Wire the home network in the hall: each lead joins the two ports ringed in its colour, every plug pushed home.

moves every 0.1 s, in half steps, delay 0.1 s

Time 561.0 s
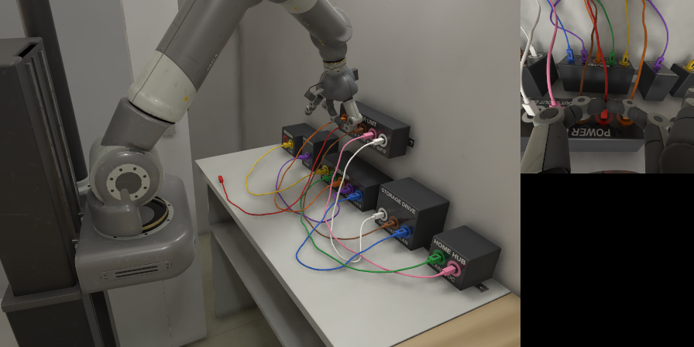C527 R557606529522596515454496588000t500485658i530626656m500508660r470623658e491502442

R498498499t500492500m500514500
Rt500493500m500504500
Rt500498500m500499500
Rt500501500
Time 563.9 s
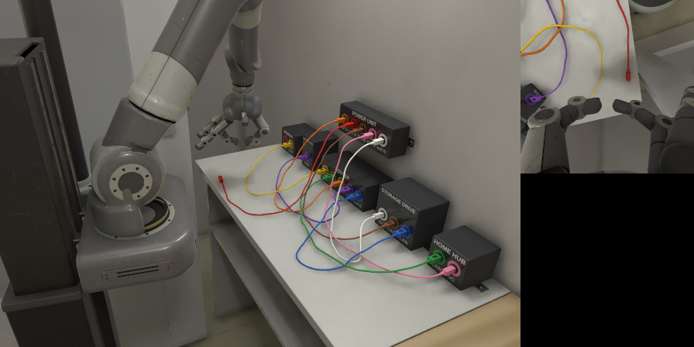C527 R481629542493598520401496484016t500479658i530625657m500519660r470623659e489503448

R444572503497470501500
R453562501500482500500
R468546499502492501500
R478528499
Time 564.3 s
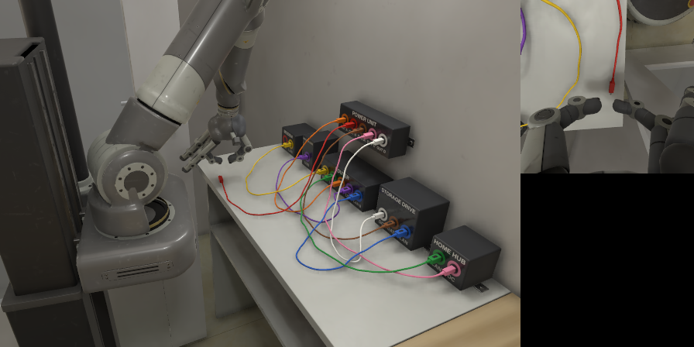C527 R470643543490598518405496469016t500479658i530625657m500519660r470623659e492509457

R489516500500500500500
R494508499
R498504499
hold
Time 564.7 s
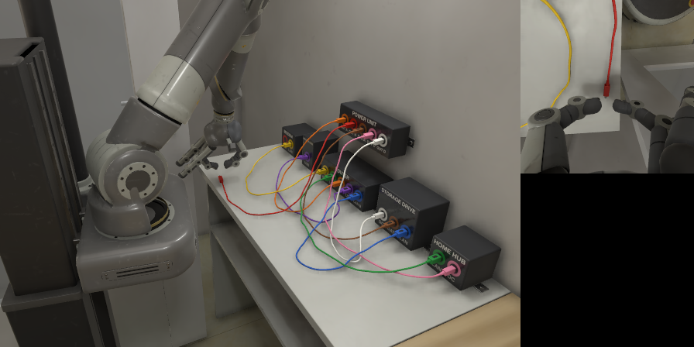C527 R468645542490598518405496469016t500479658i530625657m500519660r470623659e491510459

hold
hold
R501518492500504500500
R503538484500508500500
R502546481
